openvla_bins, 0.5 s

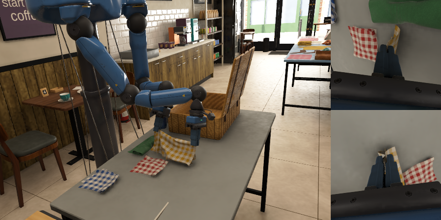R 134 150 1153, -6 100 7, -66 2 -75, 8. L -44 100 1307, -22 97 -7, 62 20 76, 2. Base. Camera 1451, -7 -94 -34

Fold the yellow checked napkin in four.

130 129 132 127 128 127 14 130 129 132 128 128 128 7 128 128 128
